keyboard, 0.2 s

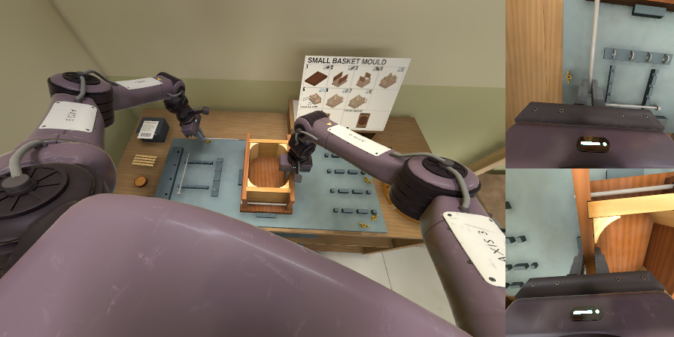R 151 682 350, 0 100 0, -100 0 5, 18. L -231 690 546, 23 97 -1, -4 0 -100, 6. Base. Head 25 60. Camera 823, 0 87 49, 100 0 0

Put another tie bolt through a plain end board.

R> x18 L> d3 x6
